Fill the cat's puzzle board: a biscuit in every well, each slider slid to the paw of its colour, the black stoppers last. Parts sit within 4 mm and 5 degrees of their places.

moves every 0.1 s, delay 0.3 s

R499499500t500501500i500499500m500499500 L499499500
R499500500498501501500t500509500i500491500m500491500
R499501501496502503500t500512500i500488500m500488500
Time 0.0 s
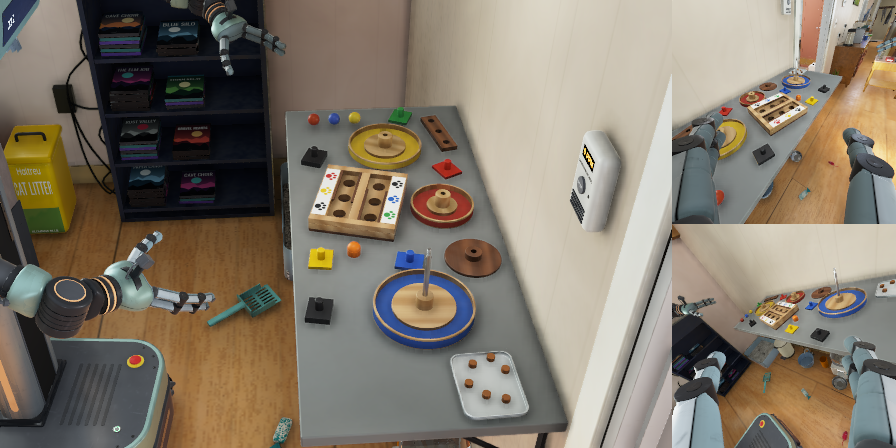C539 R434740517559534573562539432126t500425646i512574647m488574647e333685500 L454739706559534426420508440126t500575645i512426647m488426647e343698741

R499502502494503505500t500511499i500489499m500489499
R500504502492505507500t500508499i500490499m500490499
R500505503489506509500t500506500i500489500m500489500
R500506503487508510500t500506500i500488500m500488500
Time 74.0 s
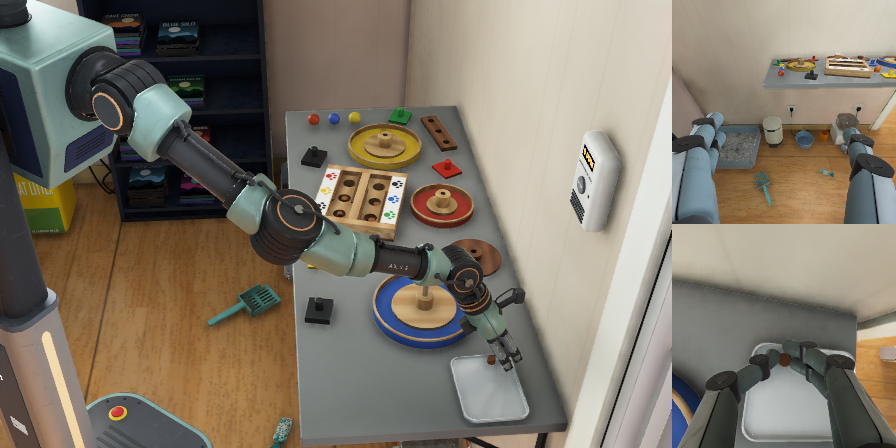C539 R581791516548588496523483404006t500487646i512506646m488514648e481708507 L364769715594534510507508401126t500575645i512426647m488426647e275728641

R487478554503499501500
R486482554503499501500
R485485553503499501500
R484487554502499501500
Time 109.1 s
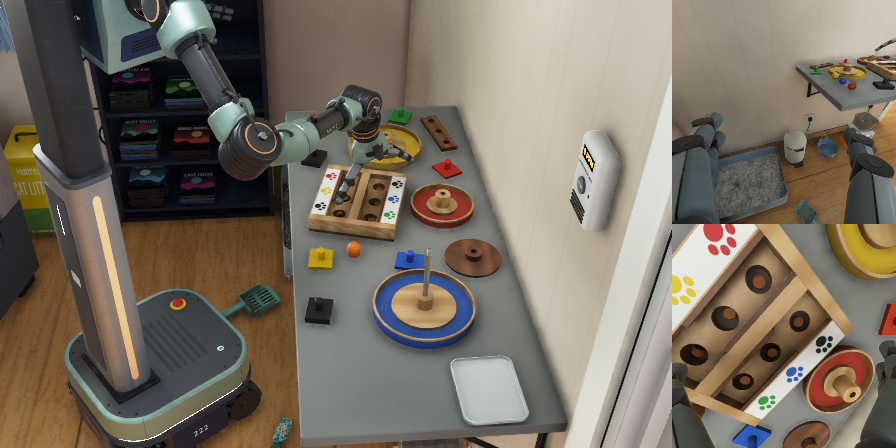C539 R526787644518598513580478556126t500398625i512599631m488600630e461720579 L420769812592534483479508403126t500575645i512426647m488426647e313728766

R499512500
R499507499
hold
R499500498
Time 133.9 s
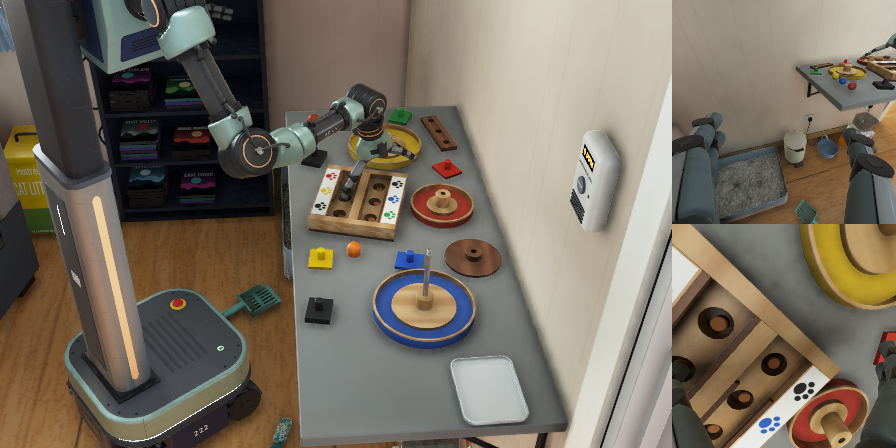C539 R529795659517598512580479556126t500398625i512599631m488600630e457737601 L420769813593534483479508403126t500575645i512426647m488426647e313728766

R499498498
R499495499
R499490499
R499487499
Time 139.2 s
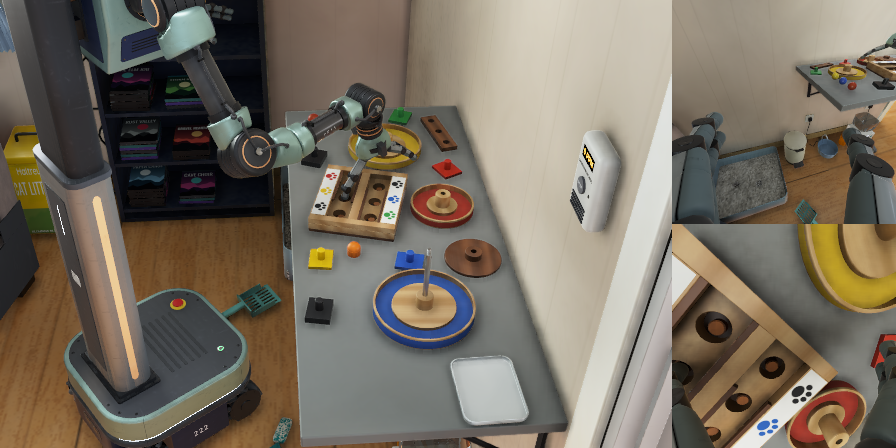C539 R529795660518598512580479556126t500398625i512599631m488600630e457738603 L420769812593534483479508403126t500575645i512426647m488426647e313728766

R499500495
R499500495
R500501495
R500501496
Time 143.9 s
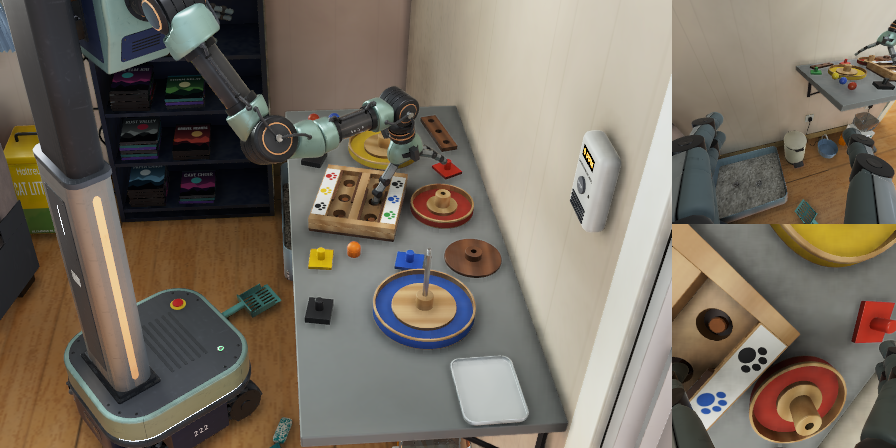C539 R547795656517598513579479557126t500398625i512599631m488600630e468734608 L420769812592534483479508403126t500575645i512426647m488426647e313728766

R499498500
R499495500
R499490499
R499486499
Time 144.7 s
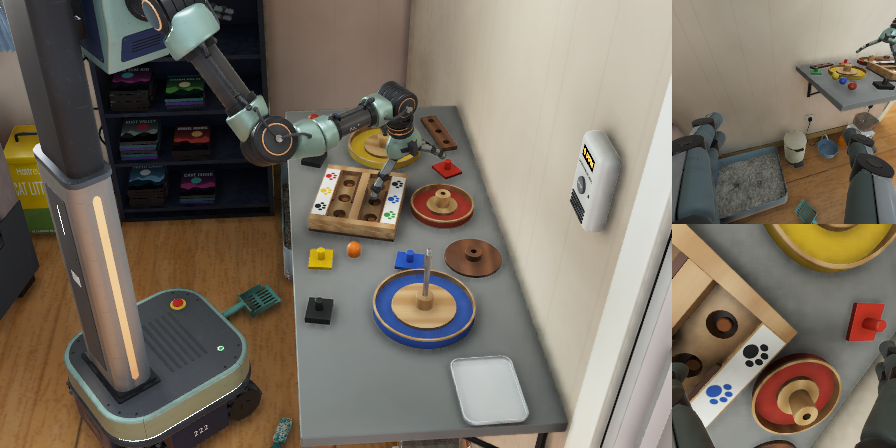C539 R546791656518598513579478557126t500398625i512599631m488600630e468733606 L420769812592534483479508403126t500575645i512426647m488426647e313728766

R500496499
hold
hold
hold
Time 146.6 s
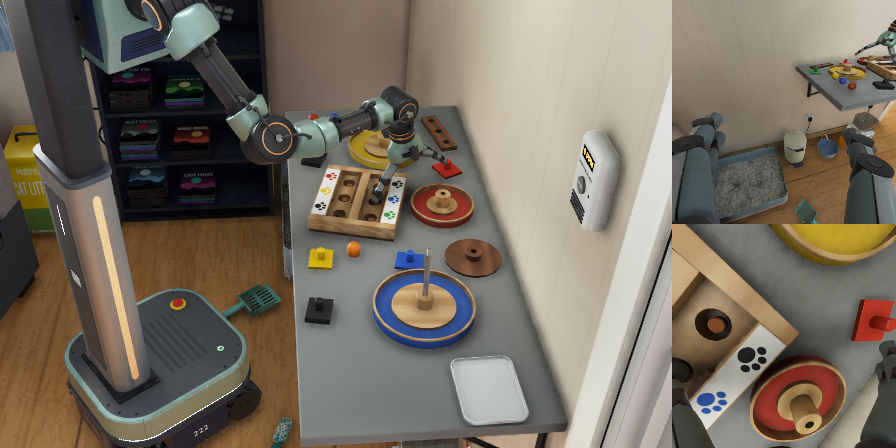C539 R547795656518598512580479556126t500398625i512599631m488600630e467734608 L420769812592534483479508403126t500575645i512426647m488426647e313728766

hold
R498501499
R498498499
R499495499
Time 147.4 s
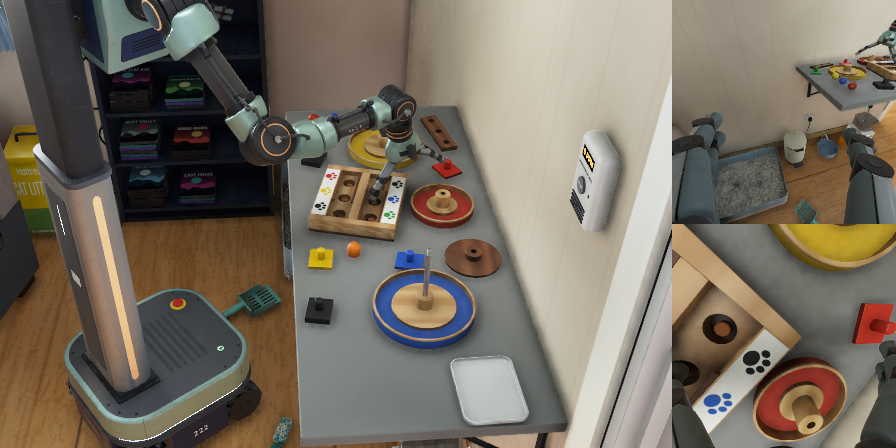C539 R545794656518598512580479556126t500398625i512599631m488600630e467734608 L420769813592534483479508403126t500575645i512426647m488426647e313728766

R499490500
R500493500
R500496499
hold
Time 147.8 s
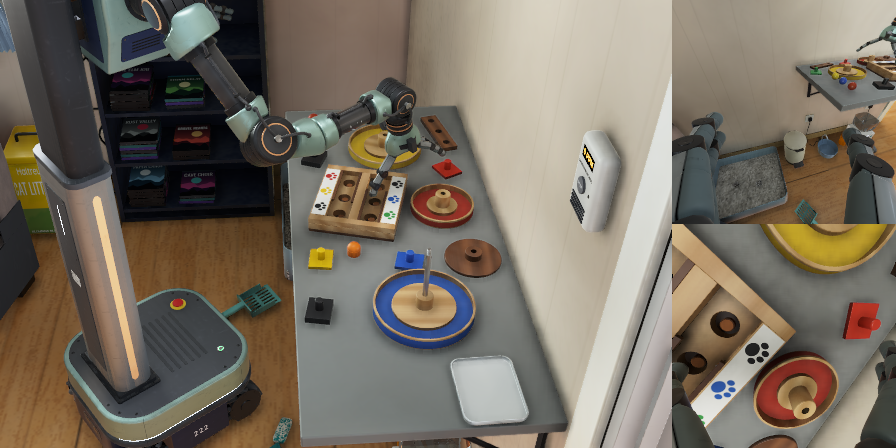C539 R545789656518598512580478556126t500398625i512599631m488600630e468733605 L420769812592534483479508403126t500575645i512426647m488426647e313728766

hold
hold
hold
R501505498
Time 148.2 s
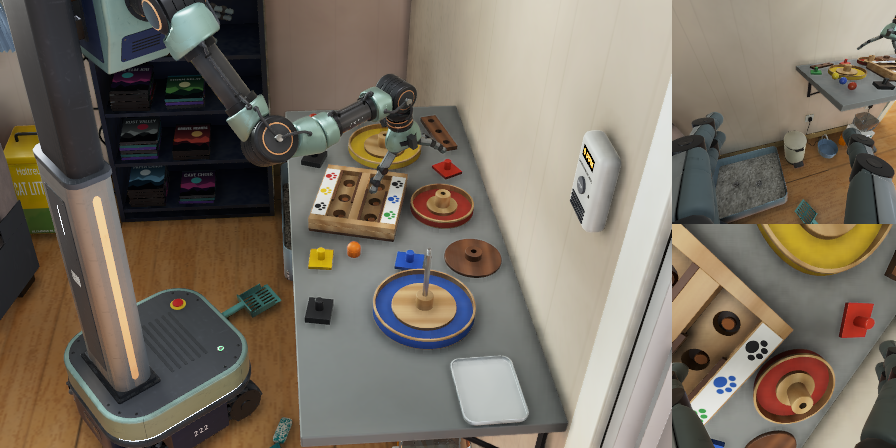C539 R545787656518598513580478556126t500398625i512599631m488600630e468732605 L420769812592534483479508403126t500575645i512426647m488426647e313728766

R503511497
R503515498
R502515499
R501512499
R500508499
R499504499
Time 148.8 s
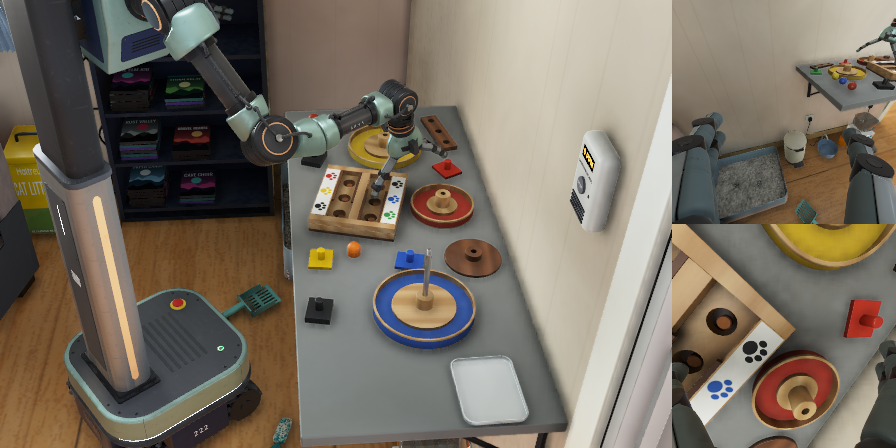C539 R546791655518598513580478556126t500398625i512599631m488600630e468733606 L420769812592534483479508403126t500575645i512426647m488426647e313728766

hold
R498501500
R497501500
R497501500
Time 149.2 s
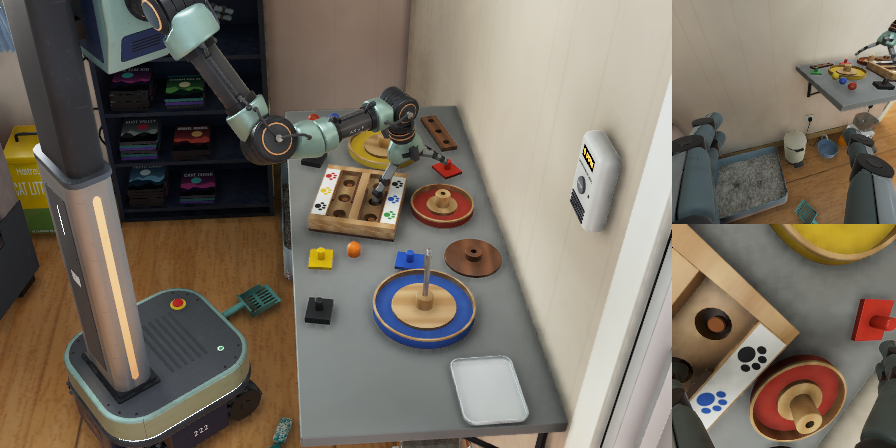C539 R547795655518598512580478556126t500398625i512599631m488600630e468734608 L420769812592534483479508403126t500575645i512426647m488426647e313728766

R496501500
R496501501
R496501501
hold
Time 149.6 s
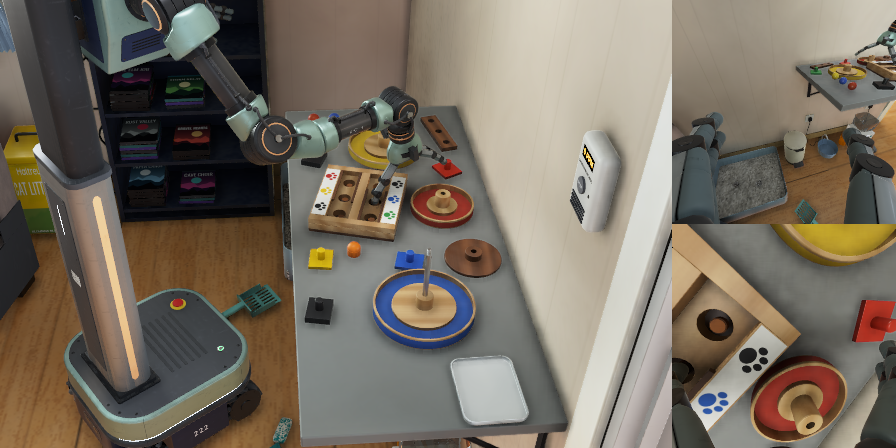C539 R546795656518598512580479556126t500398625i512599631m488600630e467734608 L420769812592534483479508403126t500575645i512426647m488426647e313728766

R498501500
R498498499
R498495499
R499491499
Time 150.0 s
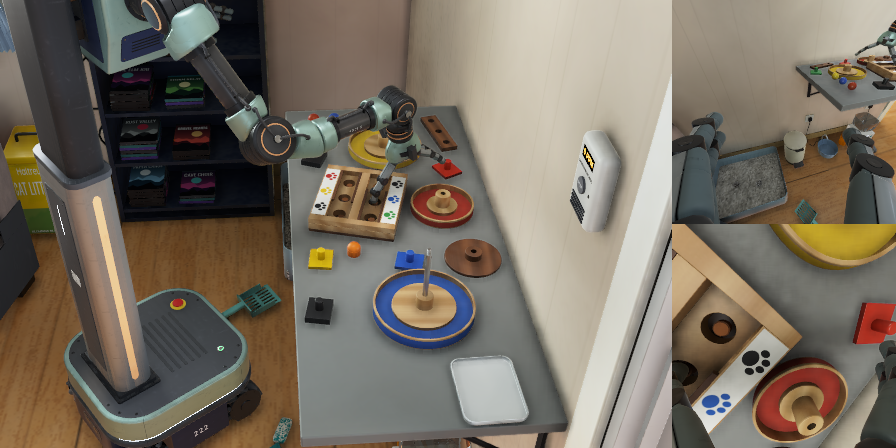C539 R546795656517598512580479556126t500398625i512599631m488600630e467734608 L420769812592534483479508403126t500575645i512426647m488426647e313728766

R499487500
R499485499
R499486499
R500490499
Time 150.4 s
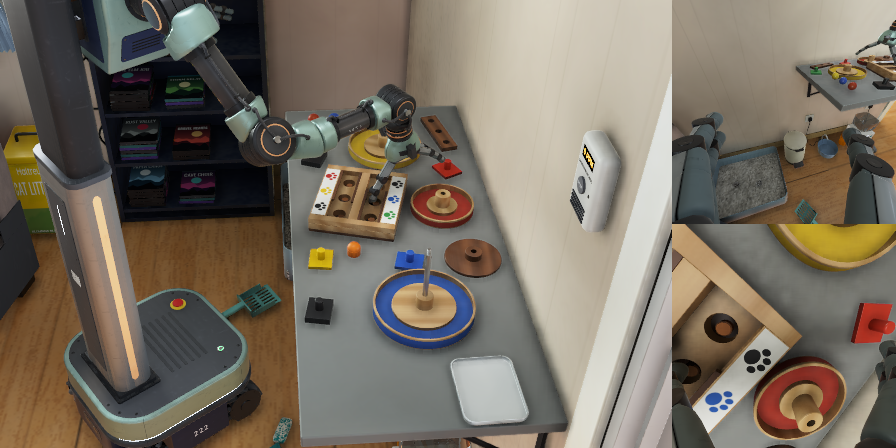C539 R545793656518598512580478556126t500398625i512599631m488600630e467734607 L420769812592534483479508403126t500575645i512426647m488426647e313728766

R500493500
hold
hold
R499499499
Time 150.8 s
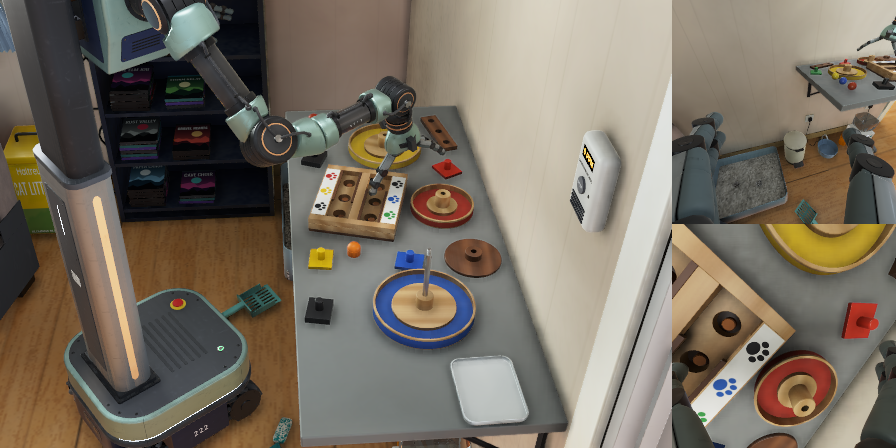C539 R545788656518598512580478556126t500398625i512599631m488600630e468733605 L420769812592534483479508403126t500575645i512426647m488426647e313728766

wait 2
R499492499
R499483499
R499475499499500499500
R499472500498500499500
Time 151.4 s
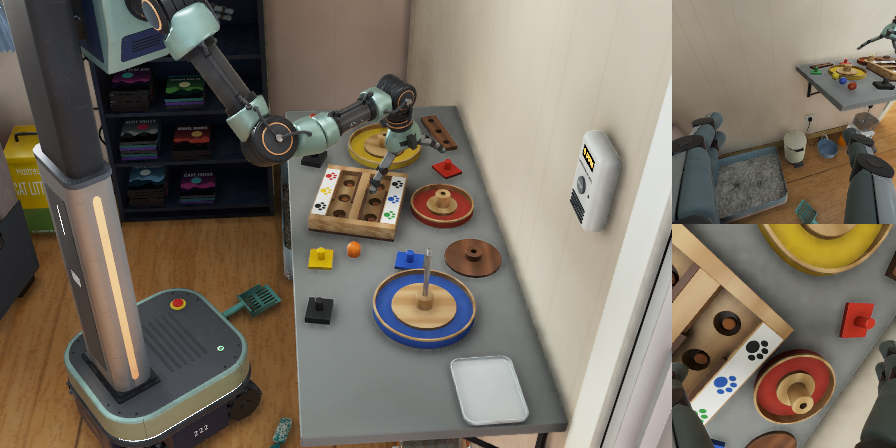C539 R545787656518598513580478556126t500398625i512599631m488600630e468732605 L420769812592534483479508403126t500575645i512426647m488426647e313728766

R499473500496500498500
R499478500495501497500
R499483500496501496500
R499488500497500497500
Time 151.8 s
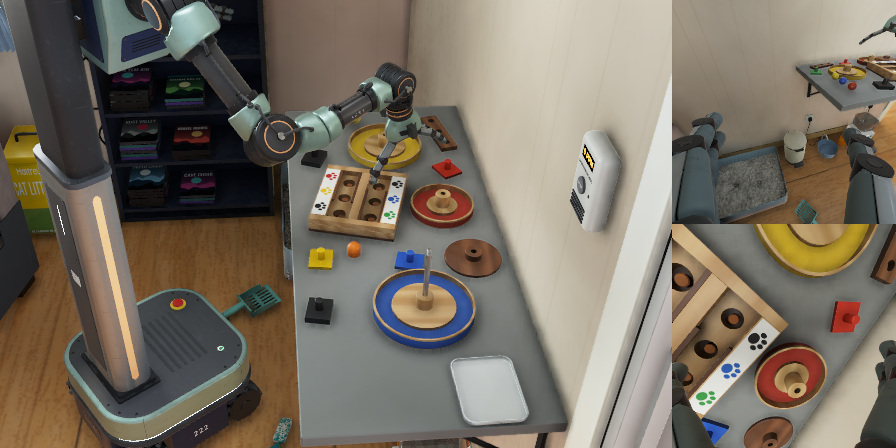C539 R545779656519598511580478556126t500398625i512599631m488600630e470730603 L420769812592534483479508403126t500575645i512426647m488426647e313728766

R499494499498500499500
hold
hold
hold
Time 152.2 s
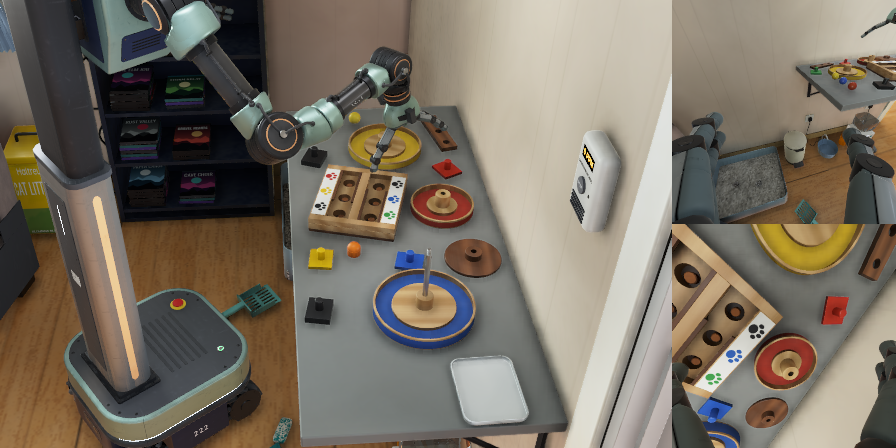C539 R545772656523597505579478557126t500398625i512599631m488600630e471730603 L420769813592534483479508403126t500575645i512426647m488426647e313728766

hold
R492502495501500501500
R483505490502500501500
R474509483503499502500
R469512479504499502500
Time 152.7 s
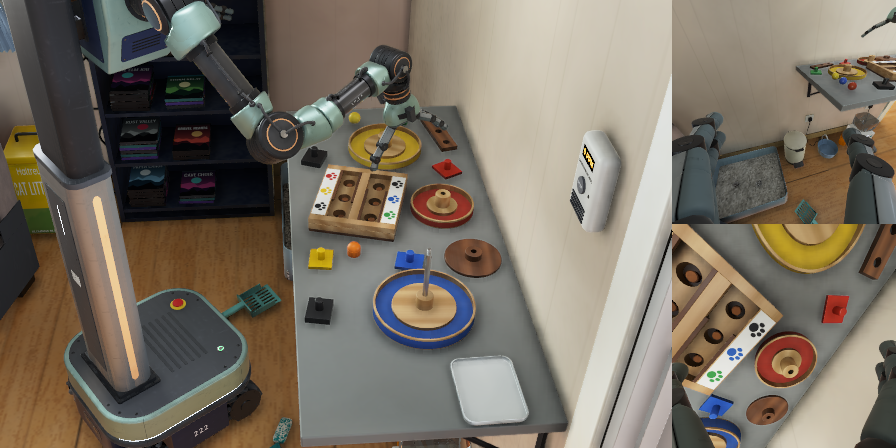C539 R545771656523597505579478557126t500398625i512599631m488600630e471730604 L420769812592534483479508403126t500575645i512426647m488426647e313728766

R466514478504499503500
R468516481504500503500
R477518487503500503500
R486521492
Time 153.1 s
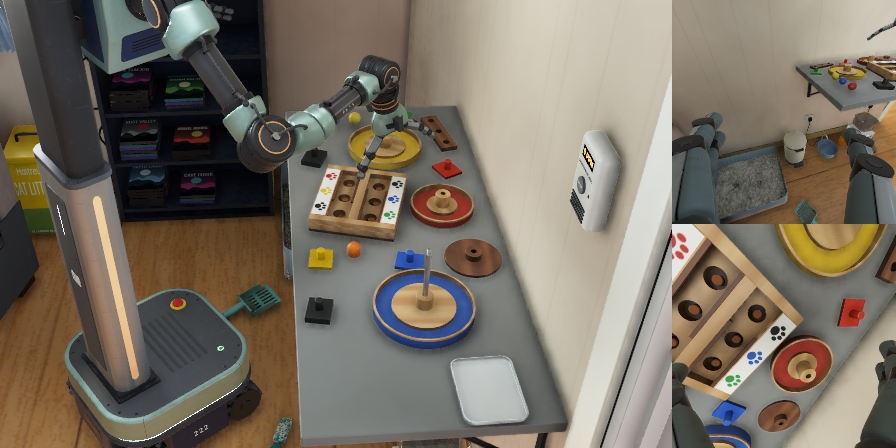C539 R536775651521597508579478557126t500398625i512599631m488600630e467725590 L420769812592534482479508403126t500575645i512426647m488426647e313728766

R493518496
R496514498
R498507499
hold
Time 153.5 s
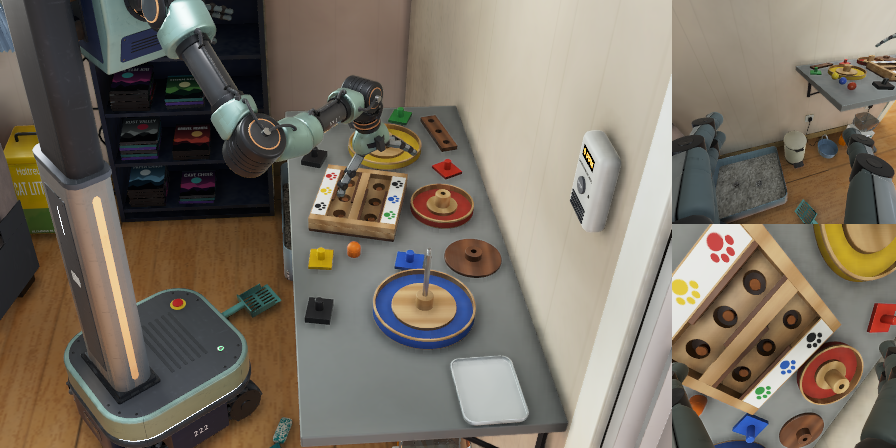C539 R526783645518598512580478556126t500398625i512599631m488600630e463718579 L420769812592534483479508403126t500575645i512426647m488426647e313728766

hold
hold
hold
R501505498501500500500
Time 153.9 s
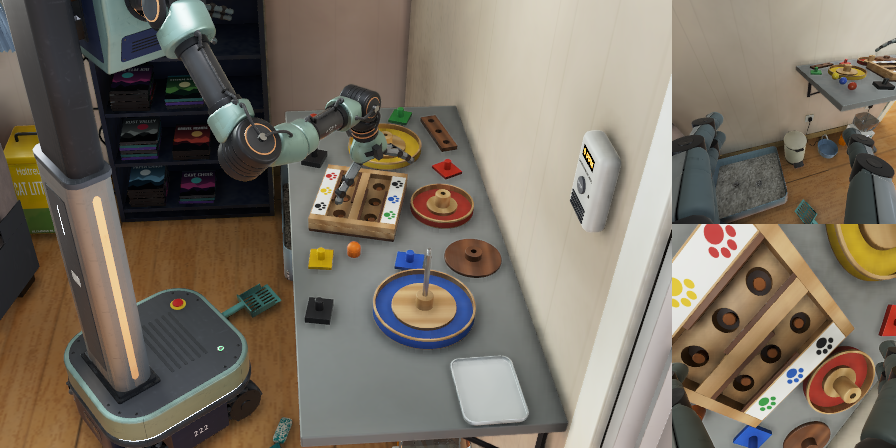C539 R525787645518598512580478556126t500398625i512599631m488600630e461720580 L420769812592534483479508403126t500575645i512426647m488426647e313728766

R502512496
R501516496
R501515498
R500513499
R499509499
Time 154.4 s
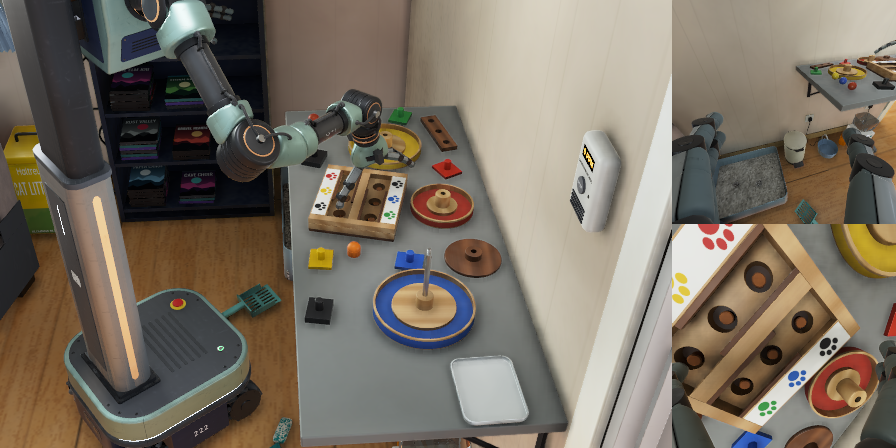C539 R526790644518598513580478556126t500398625i512599631m488600630e460721580 L420769812592534483479508403126t500575645i512426647m488426647e313728766

R499504499
hold
hold
R500498499
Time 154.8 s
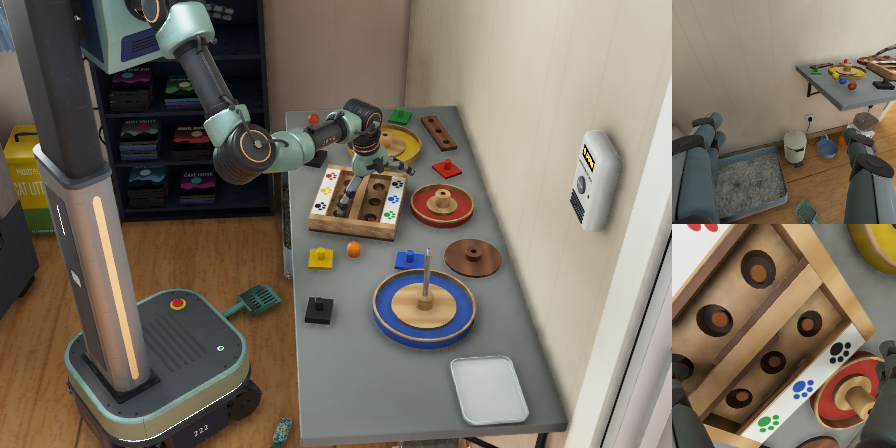C539 R526795644518598513580478556126t500398625i512599631m488600630e458725583 L420769812592534483479508403126t500575645i512426647m488426647e313728766

R500497499
R500497498
R501499497500499499500
R501501498
R500503499
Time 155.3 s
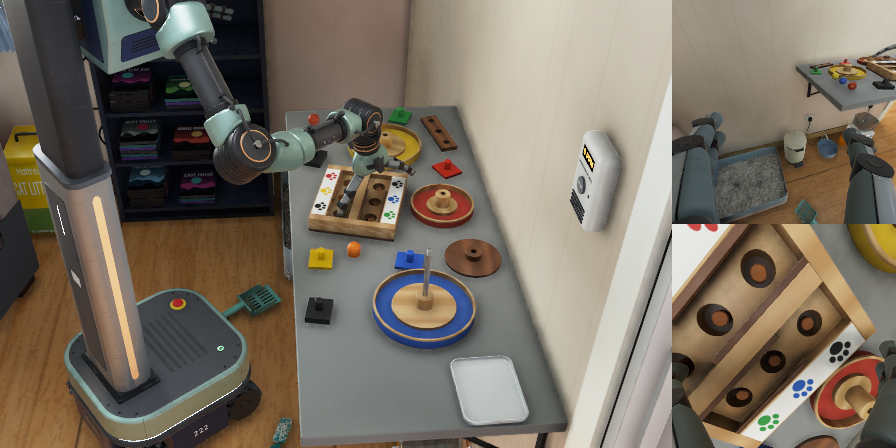C539 R526795644517598513580479556126t500398625i512599631m488600630e458725583 L420769812592534483479508403126t500575645i512426647m488426647e313728766

hold
hold
hold
R499501500
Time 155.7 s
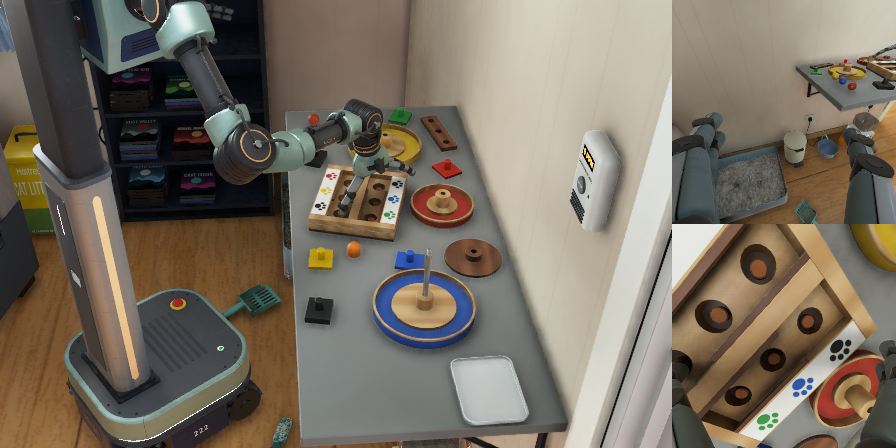C539 R527795643518598513579478557126t500398625i512599631m488600630e458725583 L420769812592534483479508403126t500575645i512426647m488426647e313728766

R498501501
R498501502
R497501502501501499500
R497501502
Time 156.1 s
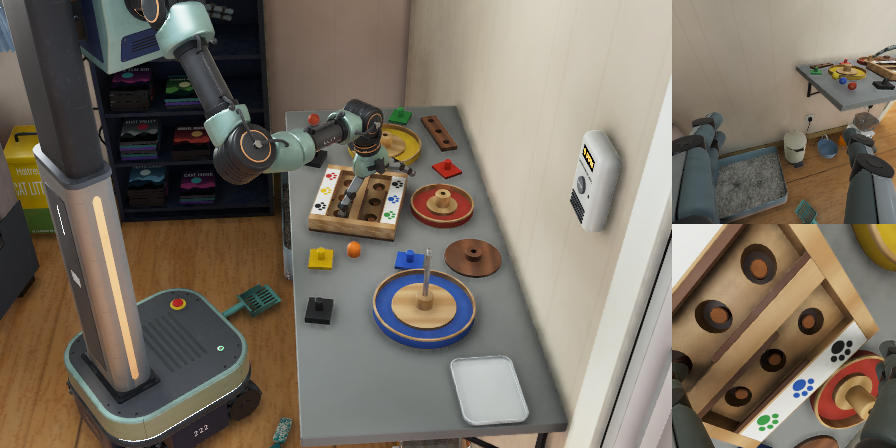C539 R527795643517598512579479557126t500398625i512599631m488600630e458725583 L420769812592534483479508403126t500575645i512426647m488426647e313728766

R497501503
R497501503
R497501503502501499500
hold
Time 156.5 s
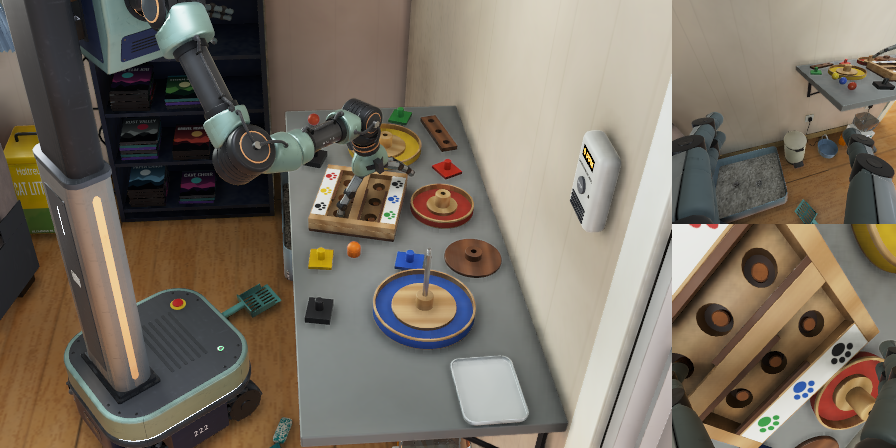C539 R526795644517598512580479557126t500398625i512599631m488600630e458726584 L420769812592534483479508403126t500575645i512426647m488426647e313728766

hold
hold
hold
R499499501
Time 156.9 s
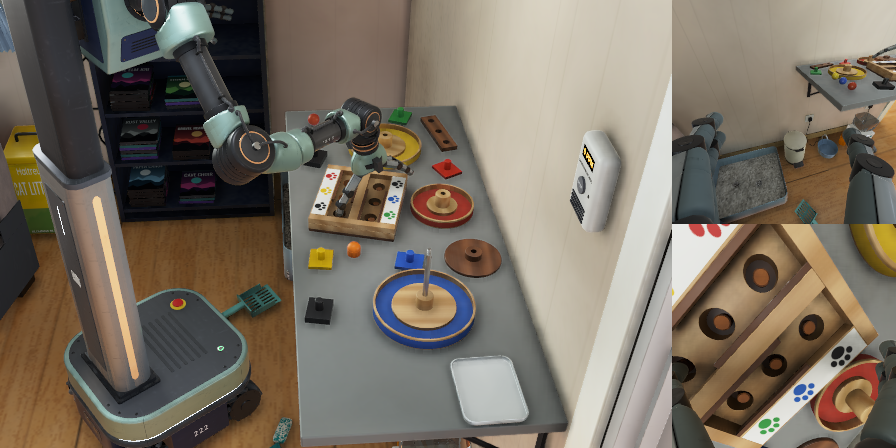C539 R525795644517598512580479557126t500398625i512599631m488600630e457727584 L420769812592534483479508403126t500575645i512426647m488426647e313728766

R499495501
R499491500
R499487500
R499486500
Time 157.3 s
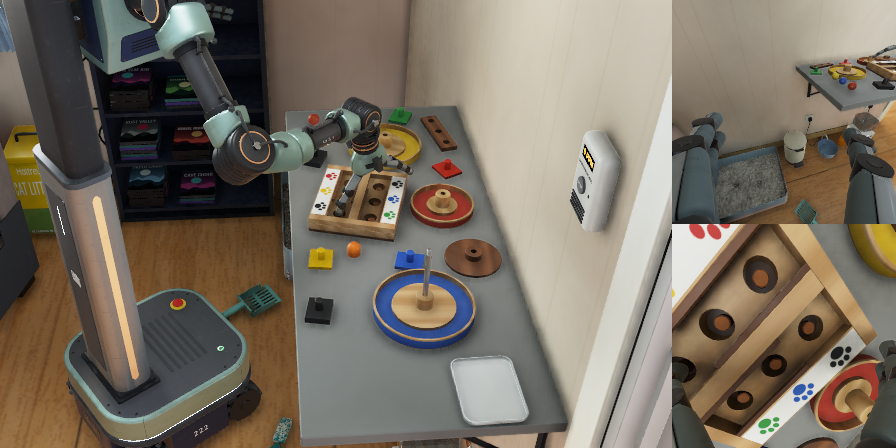C539 R525795645517598512580479557126t500398625i512599631m488600630e457727584 L420769812592534483479508403126t500575645i512426647m488426647e313728766

R499487499
R499489499
R500493499
R500496500
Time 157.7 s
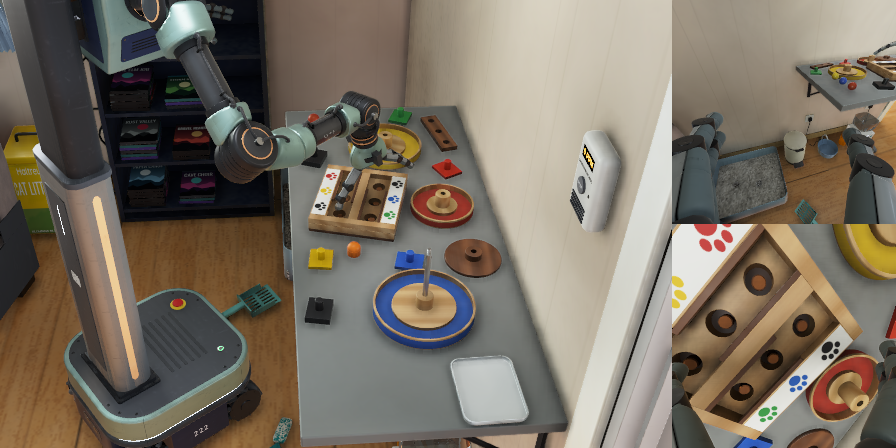C539 R525790645518597513580478556126t500398625i512599631m488600630e459723581 L420769812592534483479508403126t500575645i512426647m488426647e313728766

hold
hold
hold
hold
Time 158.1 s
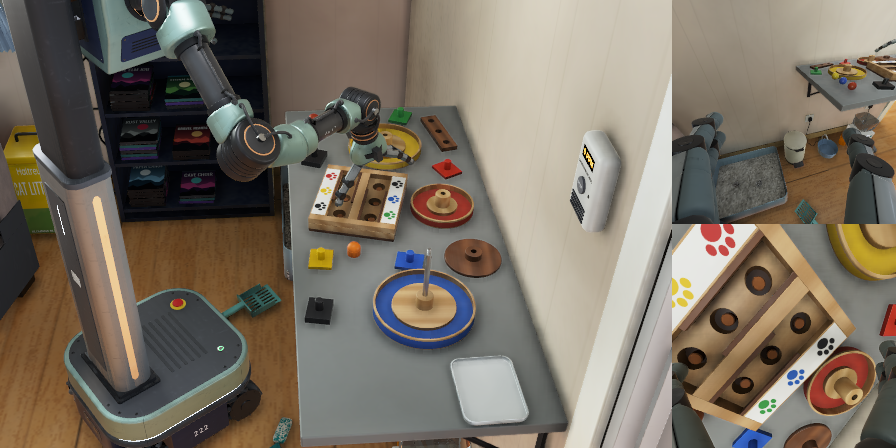C539 R525788645518597513580478556126t500398625i512599631m488600630e460721580 L420769812592534483479508403126t500575645i512426647m488426647e313728766

R501504497
R502510495
R502513495499500500500
R501513497
R500511499
R499508499
